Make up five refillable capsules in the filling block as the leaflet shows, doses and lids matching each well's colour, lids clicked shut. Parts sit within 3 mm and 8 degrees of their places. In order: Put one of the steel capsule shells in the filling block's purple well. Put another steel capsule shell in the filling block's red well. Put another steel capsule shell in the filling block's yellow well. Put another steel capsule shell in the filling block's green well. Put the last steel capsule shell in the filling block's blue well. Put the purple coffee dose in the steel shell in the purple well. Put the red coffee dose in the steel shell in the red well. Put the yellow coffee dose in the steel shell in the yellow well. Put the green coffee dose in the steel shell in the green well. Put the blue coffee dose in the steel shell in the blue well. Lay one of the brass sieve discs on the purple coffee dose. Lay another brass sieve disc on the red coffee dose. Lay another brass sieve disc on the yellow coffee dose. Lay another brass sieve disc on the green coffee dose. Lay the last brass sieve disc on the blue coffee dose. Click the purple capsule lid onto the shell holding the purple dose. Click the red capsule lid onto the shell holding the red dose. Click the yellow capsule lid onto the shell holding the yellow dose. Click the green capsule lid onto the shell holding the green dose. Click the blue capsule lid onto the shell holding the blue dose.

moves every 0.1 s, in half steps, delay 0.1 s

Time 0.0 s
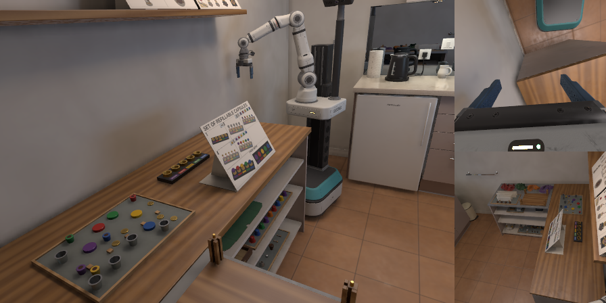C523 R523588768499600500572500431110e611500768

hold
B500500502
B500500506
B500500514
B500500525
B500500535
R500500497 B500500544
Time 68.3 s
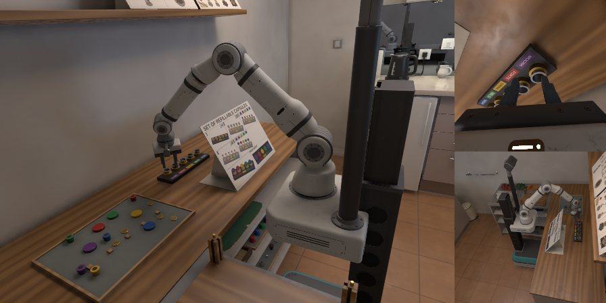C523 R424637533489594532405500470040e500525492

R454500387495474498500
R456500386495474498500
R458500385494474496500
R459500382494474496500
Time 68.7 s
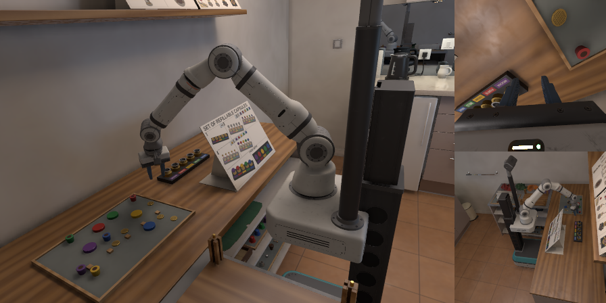C523 R414637510486595527412500453040e497526483

R460500381494474496500
R461500383495472498500
R466500383495474498500
R466500383496474497500
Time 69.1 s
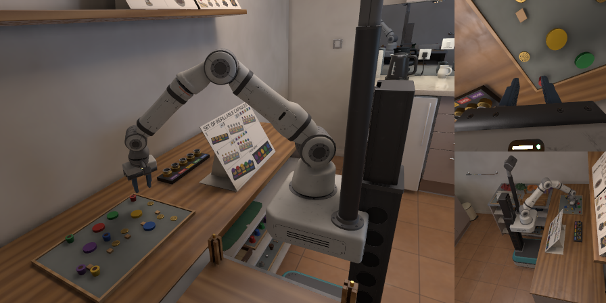C523 R406637486484596521422500438040e493528473

R467500380496474496500
R468502379496474496500
R469500381496474496500
R469500381496474496500
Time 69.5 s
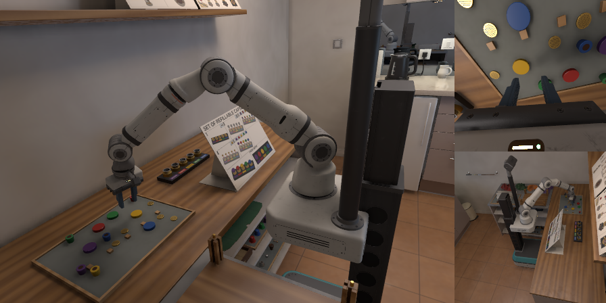C523 R400637462483597515434500425040e489533463

R469500381496474496500
R469500381496474496500
R471500380496474496500
R471500380496474496500
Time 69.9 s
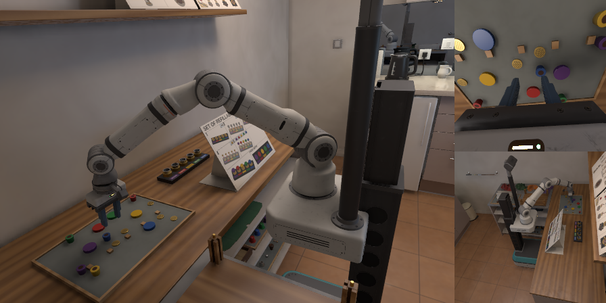C523 R394637438484598510449500414040e485541453

R472504382497474495500
R472508386498474496500
R475514396498474496500
R481520422498478496500
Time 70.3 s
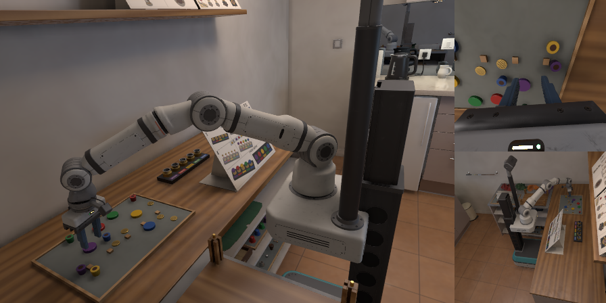C523 R388638415486599506465501406040e480555442

R487524453498484496500
R493518477
hold
hold
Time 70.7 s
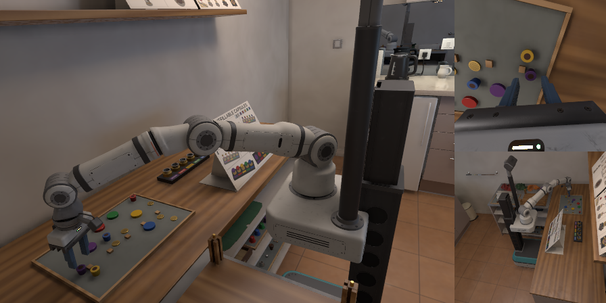C523 R385642403488599503476501403040e477568436

hold
hold
R497514504
R496526504
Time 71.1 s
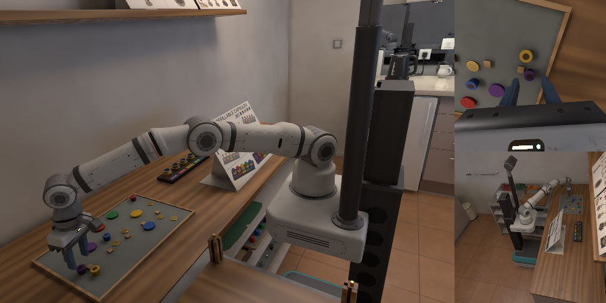C523 R385642403488599503476500403040e477568436

R496532504
R496526502
R498518501
R498514501
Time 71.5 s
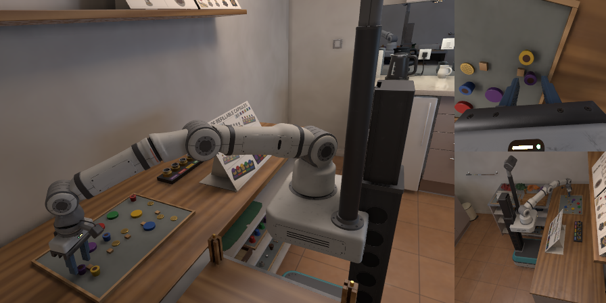C523 R384648404488599503476500403040e476572436

hold
hold
hold
R500500500500500500480
hold
